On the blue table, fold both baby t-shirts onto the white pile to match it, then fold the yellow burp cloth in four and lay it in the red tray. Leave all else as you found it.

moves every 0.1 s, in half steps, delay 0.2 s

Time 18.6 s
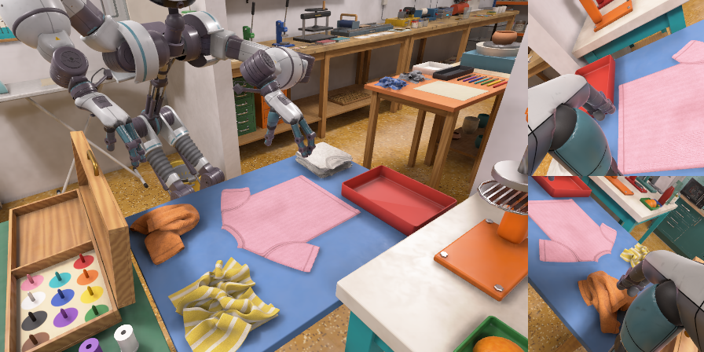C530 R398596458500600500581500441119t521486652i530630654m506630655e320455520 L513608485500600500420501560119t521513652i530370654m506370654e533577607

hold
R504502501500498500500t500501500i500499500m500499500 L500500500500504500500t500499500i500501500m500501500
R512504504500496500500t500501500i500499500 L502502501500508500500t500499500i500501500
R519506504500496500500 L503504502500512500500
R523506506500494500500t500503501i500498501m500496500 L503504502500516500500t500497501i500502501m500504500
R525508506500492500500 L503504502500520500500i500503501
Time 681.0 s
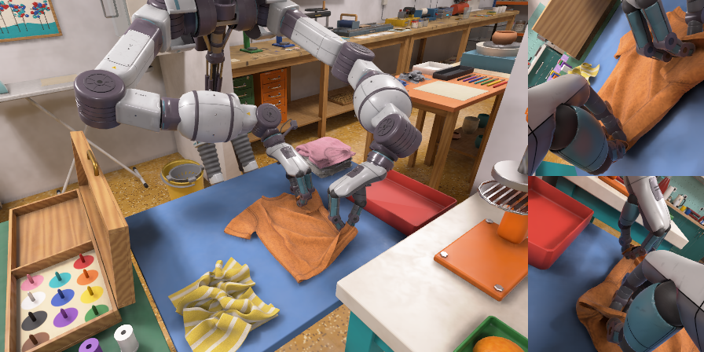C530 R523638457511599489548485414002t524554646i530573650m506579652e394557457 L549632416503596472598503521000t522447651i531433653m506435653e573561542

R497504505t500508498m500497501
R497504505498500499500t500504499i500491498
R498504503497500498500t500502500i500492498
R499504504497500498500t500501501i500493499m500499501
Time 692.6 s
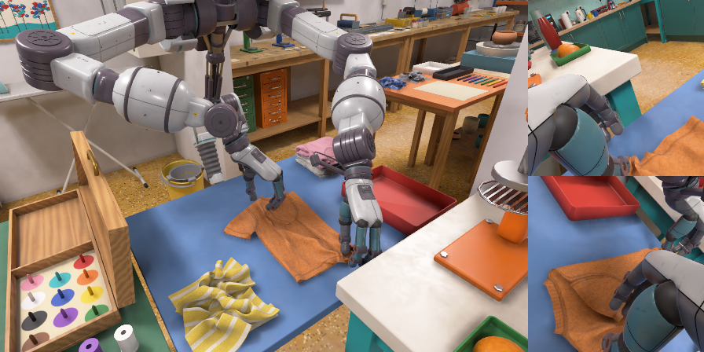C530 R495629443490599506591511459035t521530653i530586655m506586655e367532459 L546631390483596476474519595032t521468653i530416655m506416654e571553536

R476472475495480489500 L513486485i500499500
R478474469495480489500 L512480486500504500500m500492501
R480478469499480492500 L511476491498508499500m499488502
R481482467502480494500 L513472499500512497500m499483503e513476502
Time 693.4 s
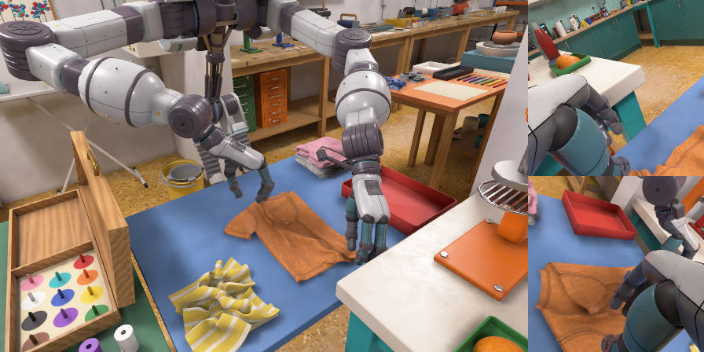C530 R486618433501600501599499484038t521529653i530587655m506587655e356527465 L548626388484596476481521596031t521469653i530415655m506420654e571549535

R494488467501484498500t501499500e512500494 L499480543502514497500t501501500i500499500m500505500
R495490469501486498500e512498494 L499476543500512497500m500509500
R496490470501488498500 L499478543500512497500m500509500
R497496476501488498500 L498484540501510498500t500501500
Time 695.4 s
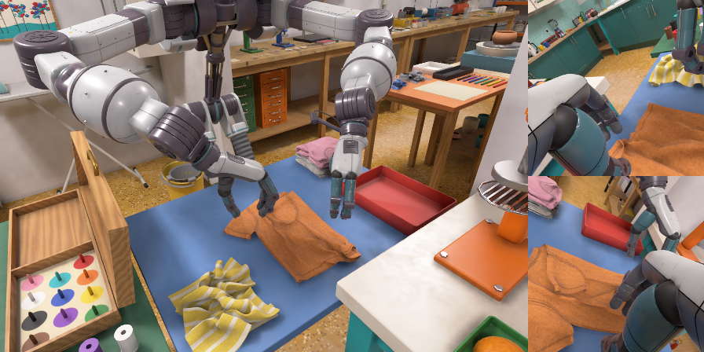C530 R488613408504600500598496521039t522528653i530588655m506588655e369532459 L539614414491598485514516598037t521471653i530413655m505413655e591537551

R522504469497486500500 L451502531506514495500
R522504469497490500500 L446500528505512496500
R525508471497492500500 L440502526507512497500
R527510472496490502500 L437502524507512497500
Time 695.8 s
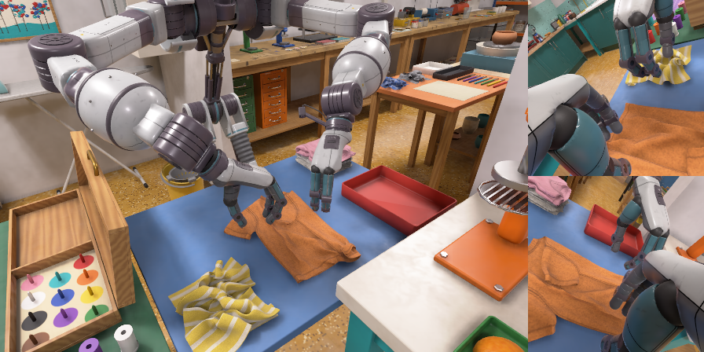C530 R492614401505600498594496533039t522528653i530588655m506588655e380534455 L530614421494599490526511596038t521471653i530413655m505413655e591533550

R528514478498490503500 L432506520505514496500e481492479
R528516478498492503500 L432508516505514496500e477492474
R528518481496492502500 L432508513505512496500e474496472
R529520484497490500500 L430512512505512496500e471502472
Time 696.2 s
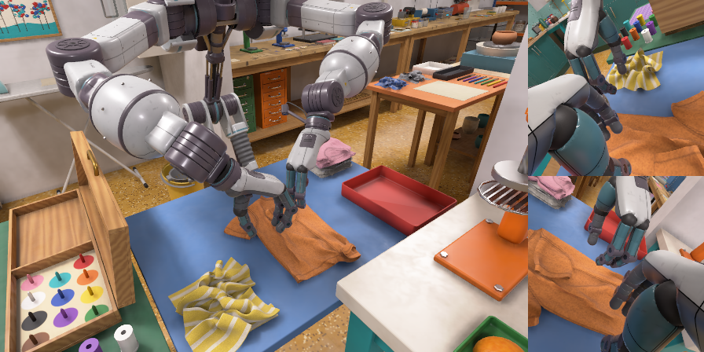C530 R498616395504600498592497540039t522528653i530588655m506588655e390537453 L516615427496600494535507594038t521471653i530413655m505413655e588532547

R528518485497490500500 L434510507504512498500e469500471
R526520487497492500500 L437512507506512499500
R525522488497494500500 L443516504504508498500
R527520490497496500500 L448516500501506498500
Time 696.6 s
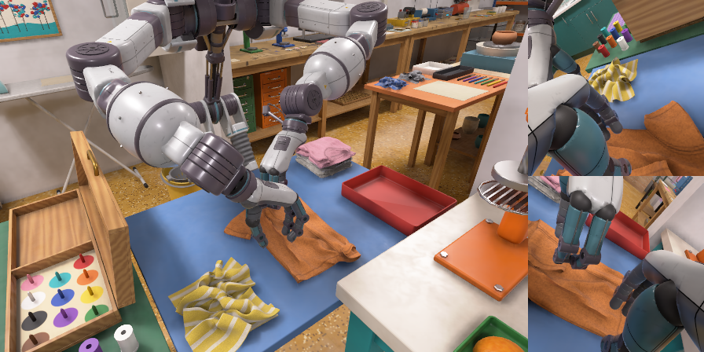C530 R504620391503600496589499546039t522528653i530588655m506588655e402539452 L502617429499600498543503590038t521471653i530413655m505413655e582531541

R526524494 L451520500
R524526497e534508500 L454524499
R524526497 L458528497500500500500
R521526498 L462530495e471516482
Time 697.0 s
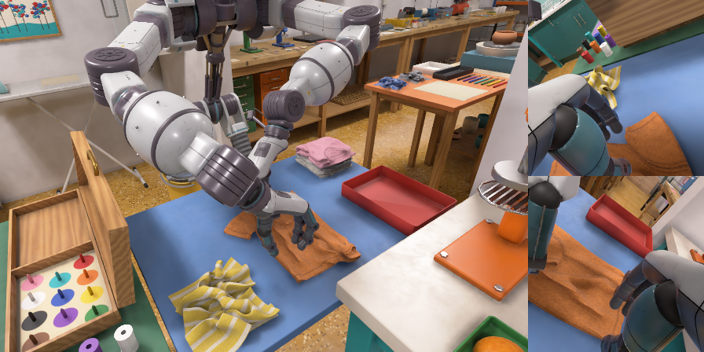C530 R509625389503600495587499549039t522528653i530588655m506588655e411543452 L491621430500600500548500588038t521471653i530413655m505413655e576534536

R522528501 L466530496e473516483
R520522499 L470526494e476516485
R516520502 L473526496
R513518502 L481520496
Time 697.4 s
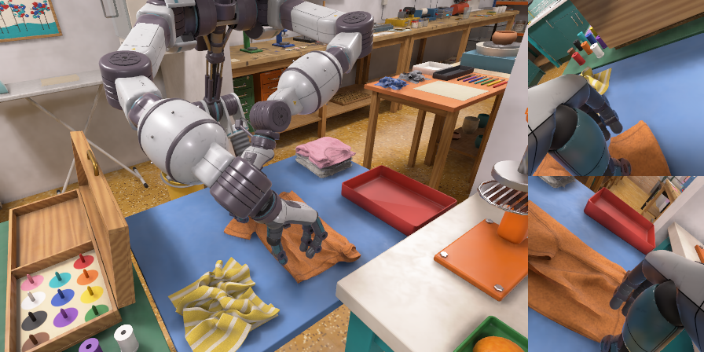C530 R514630389503600495587500549039t522528653i530588655m506588655e418545452 L483626429500600500548500588038t521471653i530413655m505413655e570537532

L490510498
hold
L499500502
hold
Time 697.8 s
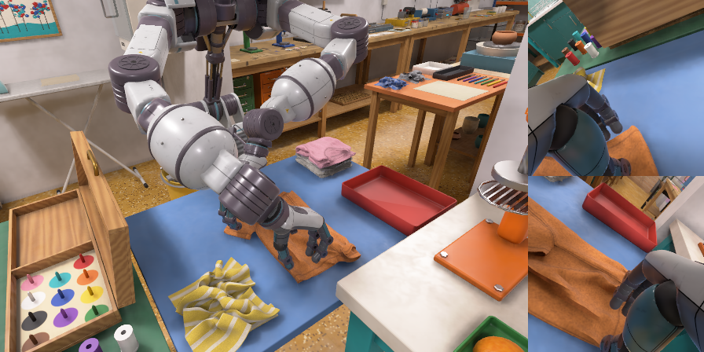C530 R517634389503600495587500549039t522528653i530588655m506588655e421548453 L478631428500600500548500588038t521471653i530413655m505413655e566541530

R500502500
hold
R502504501 L501502498
R503508502 L500508497
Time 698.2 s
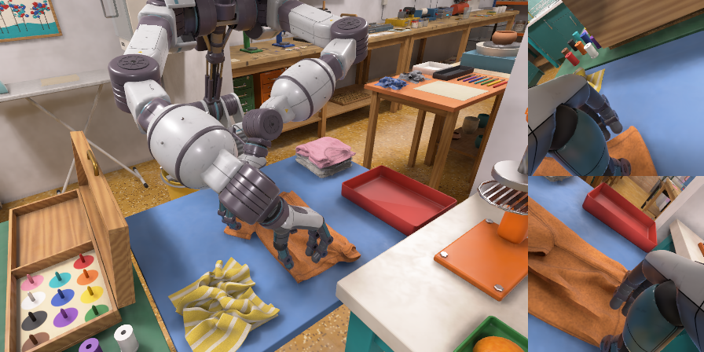C530 R517634389503600495587500549039t522528653i530588655m506588655e421548453 L478631428500600500548500588038t521471653i530413655m505413655e566541530

R503514502t500501500 L497514498
R506518502 L497518498
R506516502502500501500i500499500m500499500 L500518497
R505514503 L500516497
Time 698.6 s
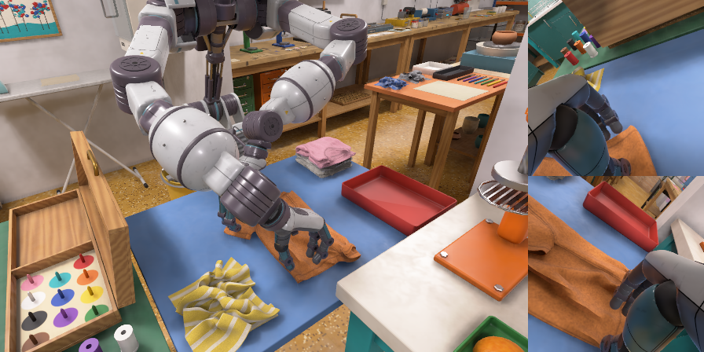C530 R518635390503600495587500549039t522528653i530588655m506588655e422549453 L478632428500600500548500588038t521471653i530413655m505413655e565542530

R503510502 L500510497
R502506501
hold
hold
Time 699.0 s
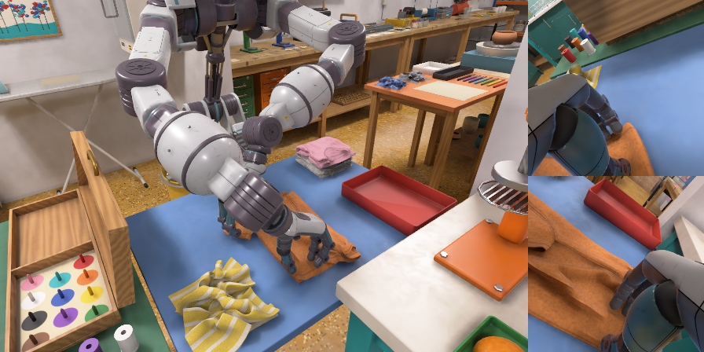C530 R519639390503600496587500549038t522529653i530587655m506587655e424550454 L477636427500600500548500588038t521471653i530413655m505413655e564544529

hold
R500502500 L500502500
R500504500
R500506500 L500504500
R498506499
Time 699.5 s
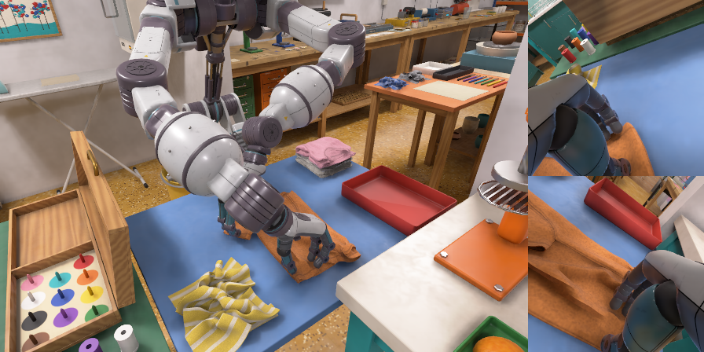C530 R519639390502600496587500549038t522529653i530587655m506587655e425551454 L477636427500600500548500588038t521471653i530413655m505413655e564544529

R498508499 L500502500
L500502500
R500508500 L500504500
L501504498
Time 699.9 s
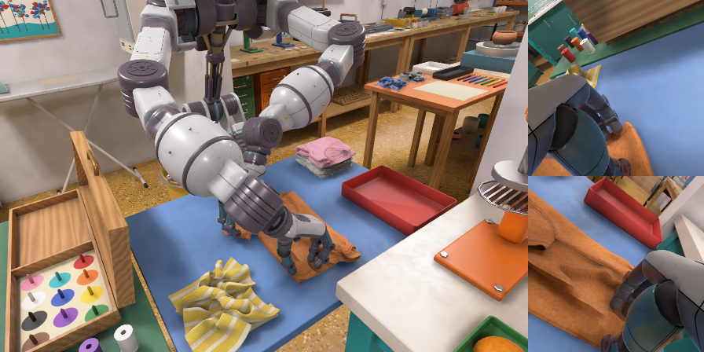C530 R519639390503600496587500549037t522529653i530587655m506587655e425551454 L477636428500600500548500588038t521471653i530413655m505413655e564545529

Ri500501500 L501504498
hold
hold
L501502498
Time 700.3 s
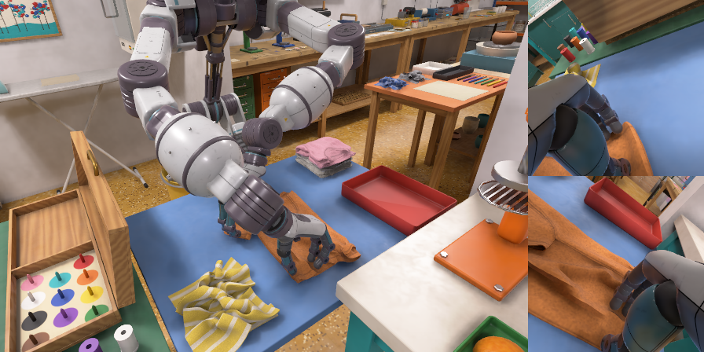C530 R519639390503600496587500549038t522529653i530587654m506587655e425551454 L477637428500600500548500588038t521471653i530413655m505413655e564545529

hold
Rt499500501
Lm501500499
R500506500 L500502500m500501500
R503508500t501510498i500494499m500496499 L502504501t501492499i500505499m500504499
R504508501t502521494i500486497m500492498 L502504504t502480495i499513497m500507498
R505506503t503532490i499480495m501488497 L504504505t503469491i499520495m501511497
R505504503t503529489i499481494m501489496 L504504505t503470490i499520494m501511497
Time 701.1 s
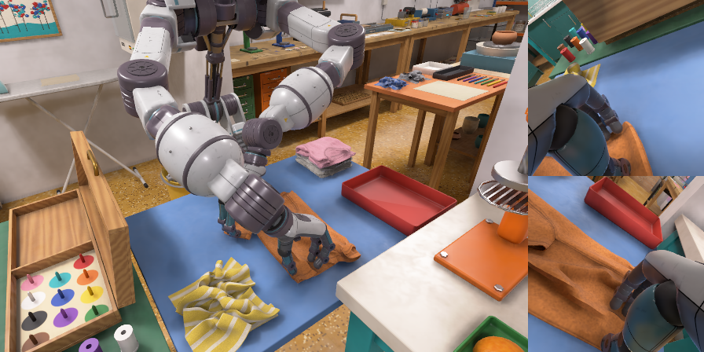C530 R519639390502600496587500549036t521530654i530586654m506586654e425551454 L477637428500600500548500588036t522470653i530414654m506414654e564545530

R504504501t502518493i500487496m500491497 L504502505i500514496m500509498
R504504501t502515494i500488496m500493498 L504502505t501485494i500512496m500507498
R505504503t501513495m500495499 L504504505t501487495i500512496m500504499
R507506505t501516494i500486496m500494499 L502504504t501486495i500514496m500504500
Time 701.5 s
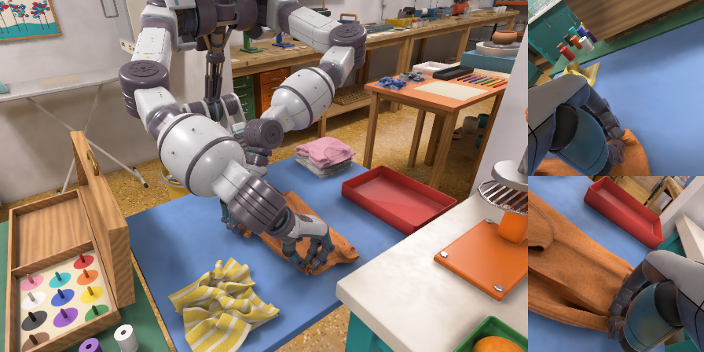C530 R520640391502600496587500549001t523553648i529573651m506575651e426552454 L478638429500600500548500588000t524447648i529428651m506426651e565546530

R508506503t501515495i500486496 L504504505t500489497i500512497
Rt502519493i500484495m500492498 L504506505t501486495i500515495m500504500
R505508503 L504506505t500488496i500514496m500503500
R507508505t502521491i499482493m501493498 L504508505t501486495i500516495m500504500
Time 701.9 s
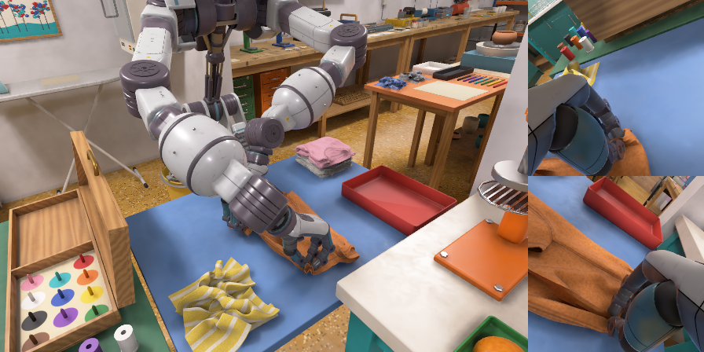C530 R521640391503600496587500549000t524552649i530572652m506573652e426552455 L479638430500600500548501588000t524446648i530428653m506431651e566546531

R508508503t501521491 L503506507
R508508503t501522490i499481492m501494498 L504506508t502479491i499520492m500506498
R508508503t502523490 L505508506t501480491i498520493
R508506503i499480493m500494498 L505506503t502477489i498521491m500506497
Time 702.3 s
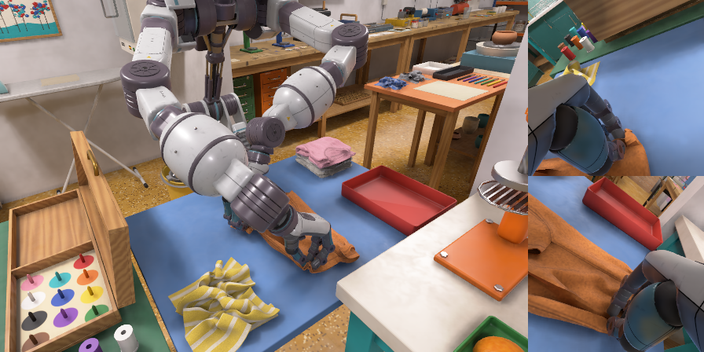C530 R521640392503600496587500549000t524553649i530572653m506568651e427552455 L479637431499600499548501588000t524446650i531428654m506433652e568546532

R508506503 L505506503i499522491m501506497
Rt501524489i498479492m500494498 L505506503t503476489i500523491m501506498
Rt501526488i498479491m500494497
Lt502475488m500507497
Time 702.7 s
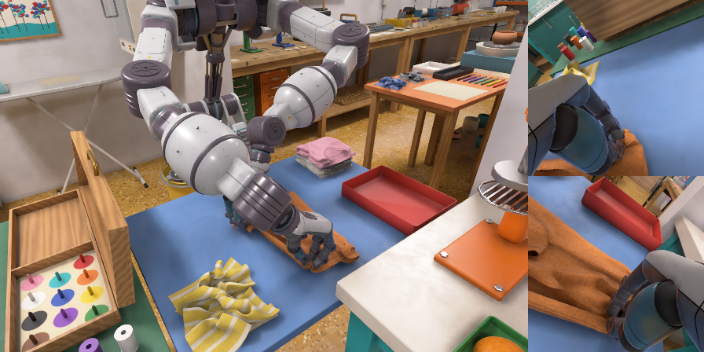C530 R522640392503600496587500549000t524552650i531571654m506567652e427552455 L480637432499600499548501588000t523446650i529428654m506434651e569546533

Rm500494497 Li500523490m500507497
Lt503474488
Rm501494498
Ri497479491
Lm501507497
Li500524490
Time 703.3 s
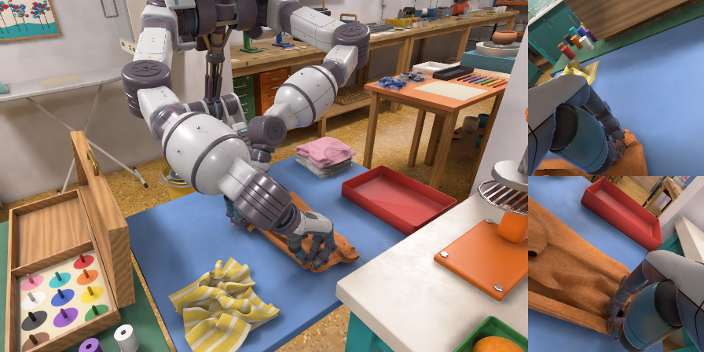C530 R523640392503600496587500549000t525552650i532571654m506565651e427552455 L480637433499600499548501588000t522446650i529430654m506435652e569546533

Ri499478491
Rt502526488
L503506500t504473487m500508496
Rt501527488 L503502500501502498500
R502506501m500494497 L504496501501504498500
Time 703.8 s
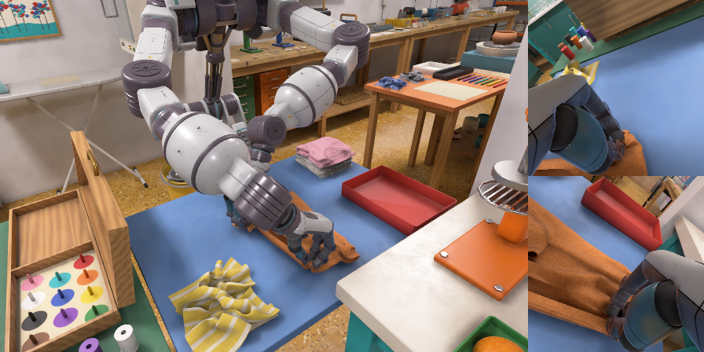C530 R523639393503600496587500549000t524552650i532571654m506565652e427552455 L480637433499600499548501588000t522447651i528430655m506435653e569546533

L503490502501506498500i501525489
Rt501527487i496478490 L503482502501506498500
R499506502498498499500i496477490 L506480502500508500500m501508496
R499504502 L508480503502508501500t502473487
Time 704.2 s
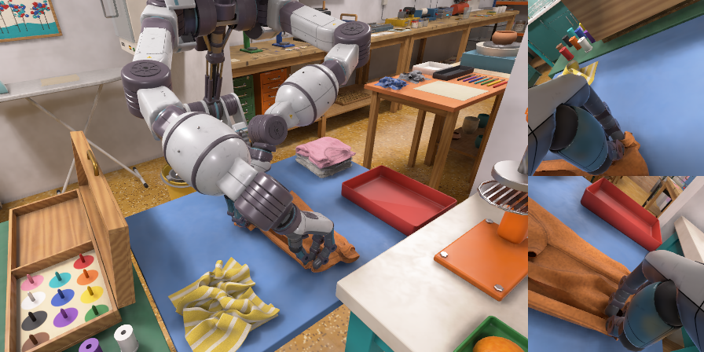C530 R523639392503600496587500549000t525553651i533571654m506565652e427552455 L481636433500600500550500587000t522446651i529429655m506435652e570544533

R500504500499500502500 L509482504502510501500
R503502500 L511482505499514502500i493521490
R503502500499500504500 L517482507498518503500m500508496e519486511
R503500500500498507500m501494497 L519482508498522506500e523492516
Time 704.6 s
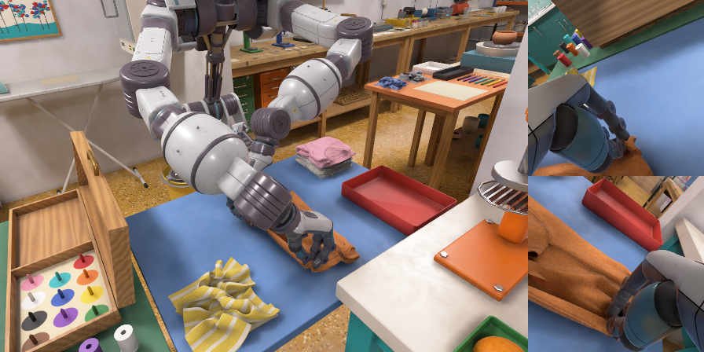C530 R523639393503600495587500549000t523553651i530571654m506564651e426552454 L482632434500600500555500583000t524444650i536432654m506436652e571541534

R504500501500500510500 L522482511497526508500i498524489e523504519
R504500501501500508500 L525488513497526508500i500525489
R502498501500500507500 L528488512497526508500m502509496
R503498502499500509500 L527492514497528508500
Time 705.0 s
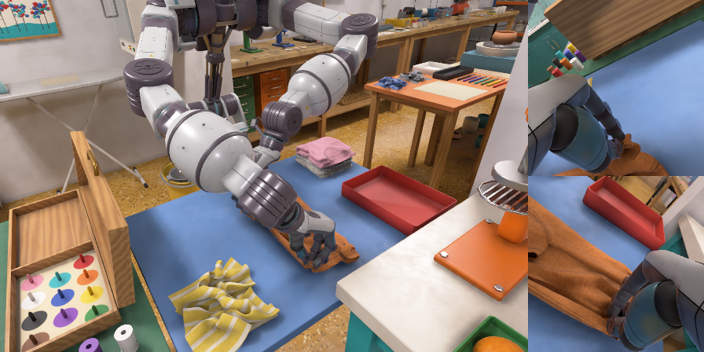C530 R523639393499600495587503550000t523553651i530571654m506564652e429550454 L485628435498600498566503575000t520444650i529430655m505435653e576540537

R504496501499500509500 L527496514497528508500
R503498502497500508500 L527500514497526508500i502525489m502512494
R503500502497500508500 L527504514498526506500
R503498502498500506500 L528506512498528506500
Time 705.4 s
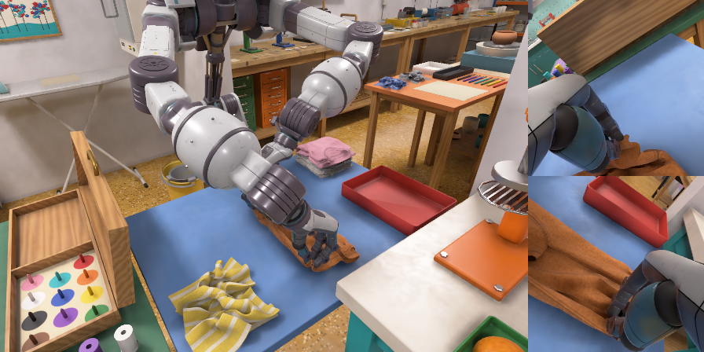C530 R523638393493600495586509550000t523553651i530571654m506565652e432549455 L491625438491600496581509558000t517443650i526430655m505432655e581547543

R503498502497500505500 L526506511498526506500t508474488e498530510
R503500502495500507500 L525506510499526504500e495522507
R503498502497500508500 L523504509499524504500e493522503
R503502502498500506500 L522508511501522506500e493524503
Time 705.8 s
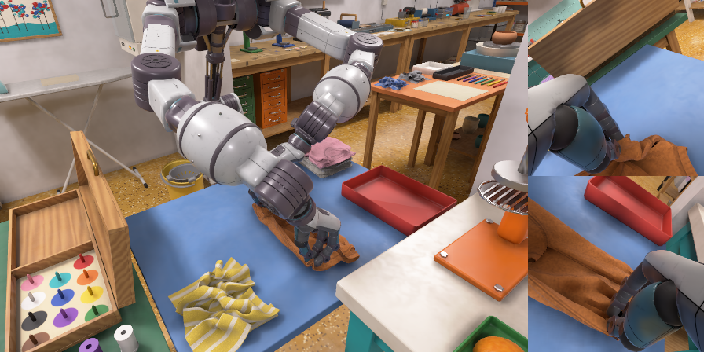C530 R524638393488599493586514549000t523553651i530571654m506565652e433547454 L497626441486599496590514541000t517444650i526430655m505432655e582555547

R504500501497500505500 L523510509500522507500e492522501
R505500503497500505500 L519510508498520506500
R505500503498500506500 L515510506499518504500
R505500503498500506500 L514512508499516504500
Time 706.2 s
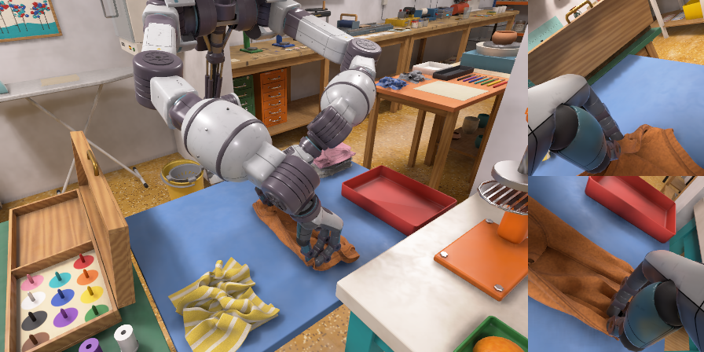C530 R525638393484598490585519549000t523553651i530571654m506565652e435546454 L502627443481598498595519525000t517444650i526430655m506432655e581560548

R506500502 L514512505499514504500
R504500501498500503500 L512510504500510503500
L506506502499506502500
hold
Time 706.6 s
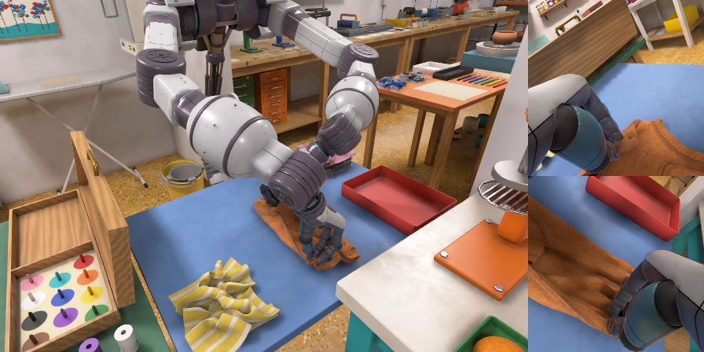C530 R525638394480597489585523548000t523553651i530571654m506565652e436545454 L505629445477597499597523513000t517444650i526430655m506432655e579563548

hold
hold
hold
hold
hold
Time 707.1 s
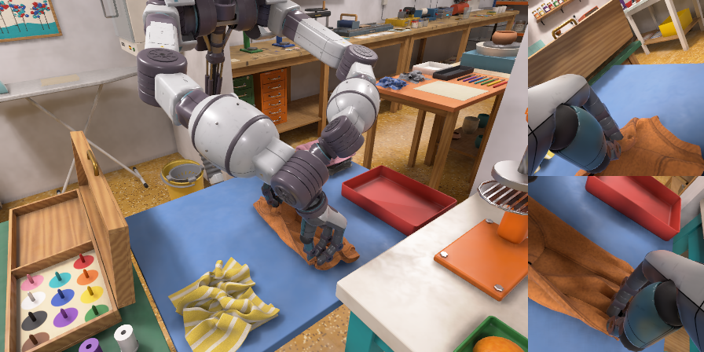C530 R526638394479597488584524548000t523553651i530571654m506565652e437545454 L505630445476597499597524510000t517445650i526430655m506432655e579564548

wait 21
R502500501 L504500501501500498500
L509502501501498498500
R502500504 L512502504501498498500
R504500505 L514504505501498496500
R505498503 L512502504501496496500
R503498502 L509502504
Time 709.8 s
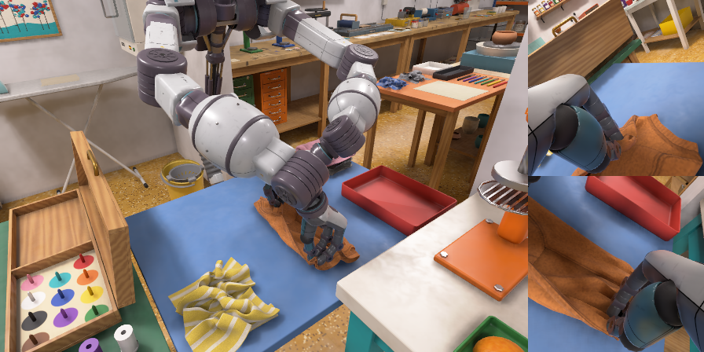C530 R526638394479597488584524548000t523553651i530571654m506565652e437545454 L507630446477597499597523511000t517445650i526430655m506432655e579564549

R502500501
hold
hold
hold
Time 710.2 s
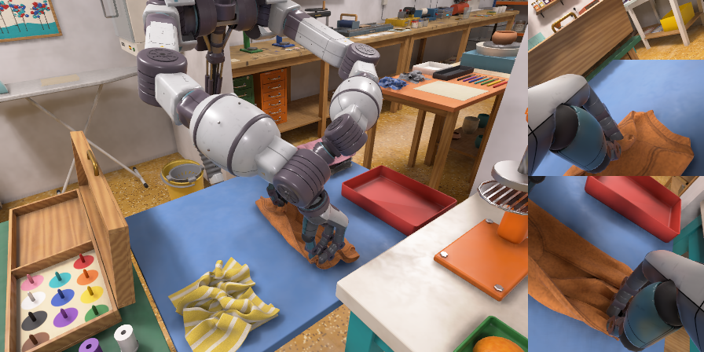C530 R527637395479597488584524548000t523553651i530571654m506565652e437545454 L509631446479598499597521513000t517445650i526430655m506432655e581564550

hold
R503500502502500497500 L503500500499500494500i503525489
R507500505506500492500t501519492i499482493m500497499 L504500498500500490500t507481492i503520492m501510495
R507500505507500490500t499503499i500493498m500503502 L506500499501500488500t505498499i502507497m500501498
R507500505505500489500t498492502i499500500m499507503 L506502499499500487500t502507502i500501499m500499499
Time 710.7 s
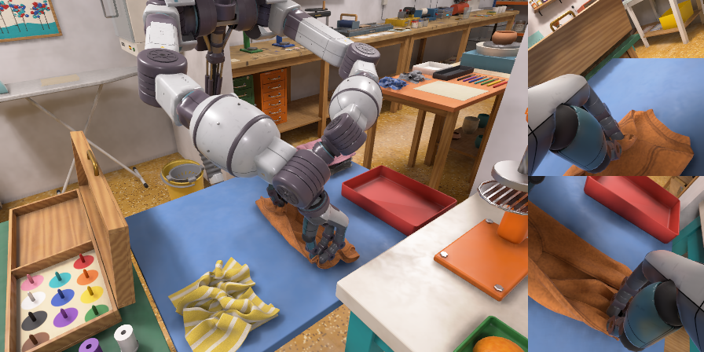C530 R527637395480597489584523548000t523553651i530571654m506565652e437545455 L509631446481598499597519513000t518445650i527431655m506432655e581563550

R507502505505500489500t498488502i500503500m500510502 L507500497499498487500t502512503i501496500m500495500e505474493
R508500506505500489500t498491502i500502500m500507501 L507500500501500488500i501498500m500497500
R510498507506500492500t499492501i500504500m500505500 L509498501501500488500t502510501i500494500m500495500
R508500506506500492500t500498500i500502500m500501500 L510500502501500488500t500502500i500499500m500499500
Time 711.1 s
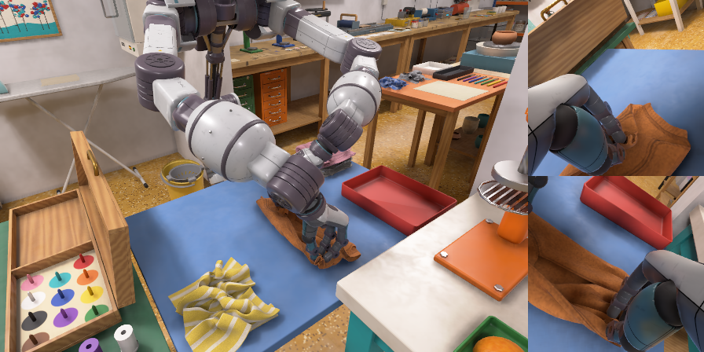C530 R529638397488599494586513549008t521544653i530572654m506573654e436547455 L511631446491600499599509513003t521453653i530430655m506429654e582559548

R509500504504500491500t501496500i500504500m500503500 L514498500501500488500t500503500i500496500m500496500
R508500503504500491500t501499500i500502500m500501500 L514498500501500488500t499500500i500499500m500498500
R509498504505500489500t500496500i500504500m500504500 L513500502501500488500t500504500i500495500m500495500
R508498506507500490500t500499500i500502500m500502500 L513500502502500490500t500501500i500499500m500499500
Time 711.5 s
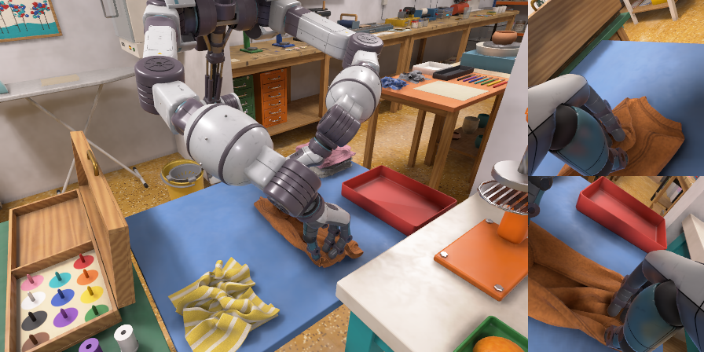C530 R531637398495600497587506550016t521539653i530576654m506576654e435550455 L514631446499600499599501513013t522459653i530426655m506426654e582555547

R510498507506500492500t500497500i500504500m500504500 L516498502504500488500t500504500i500496500m500496500
R511498505504500491500i500502500m500502500e498502499 L516496502501500488500t500501500i500499500m500499500
R509498504505500489500t500497500i500503500m500503500 L515498503501500488500t500504500i500495500m500496500
R509496504505500489500 L518498503502500490500t500501500i500499500m500499500e502478494
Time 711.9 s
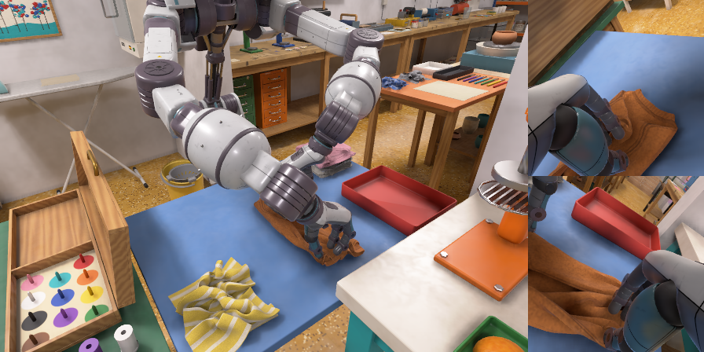C530 R534637399502600501587498550022t521537653i530579654m506579654e435552456 L518630447508600501599492513019t521462653i530422655m506422654e582551546

R510494507505500489500t500498500i500502500m500502500 L517496500502500490500t500504500i500496500m500496500e500476493
R510496507507500490500t500498500i500502500m500502500 L516496502502500490500t500501500i500499500m500499500e499480494
R511496505507500490500 L516498502502500490500t500503500i500497500m500497500e500484497
R513494506505500489500 L519494501500500490500e502482497
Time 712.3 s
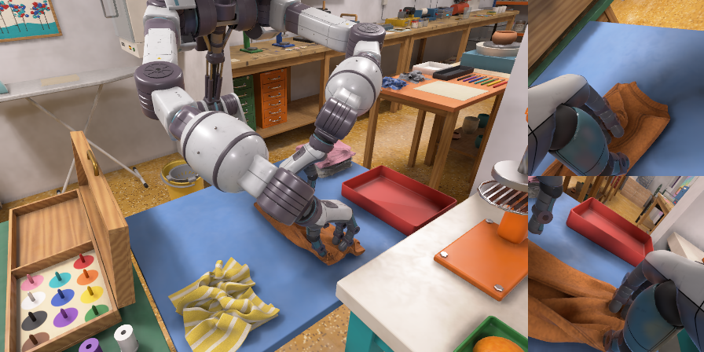C530 R536636401509599505586489549027t521534653i530582654m506582654e434553456 L522630447515599502598484513025t521465653i530419655m506419654e583547545

R505498503
hold
L500500500
hold
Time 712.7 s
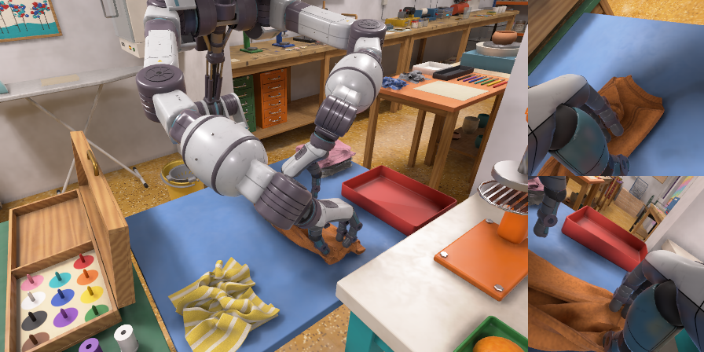C530 R538635402515599509586483549029t521533653i530583654m506583654e435555457 L525629448521598502597479513029t521467653i530417655m506417654e583544544

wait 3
R500502500
hold
R502504501
hold
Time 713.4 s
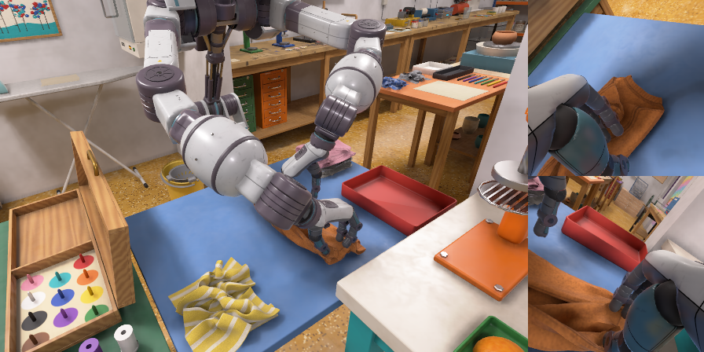C530 R538635402515599509586483549029t521533653i530583654m506583654e435555457 L525629448521598502597479513029t521467653i530417655m506417654e583544544

R500504500
hold
R500504500
hold
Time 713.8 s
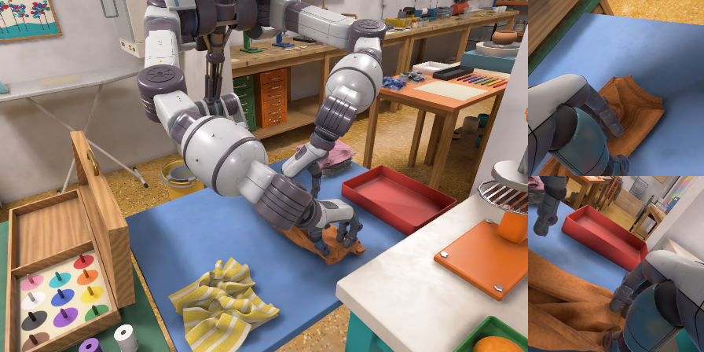C530 R538636402515599509586483549029t521533653i530583654m506583654e435555457 L525629448521598502597479513029t521467653i530417655m506417654e583544544

R502502501
hold
R500502500
hold
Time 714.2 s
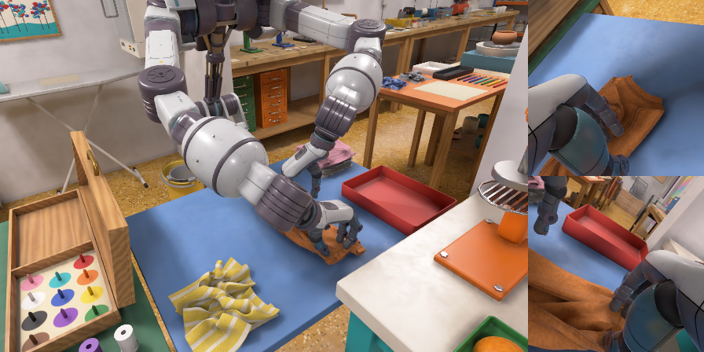C530 R538637402515599509586483549029t521533653i530583654m506583654e436556457 L525629448521598502597479513029t521467653i530417655m506417654e583544544

hold
hold
R498500499
R493500495
R489502492
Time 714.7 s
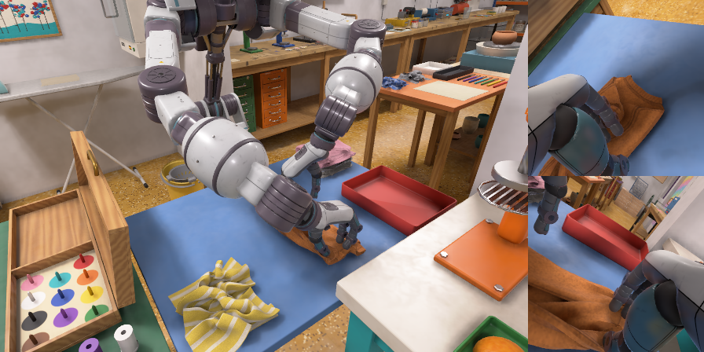C530 R538637402515599509585483549029t521533653i530583654m506583654e436556457 L525629448521598502597479513029t521467653i530417655m506417654e583544544

R487504491
R487504491
R488502489
R486502488
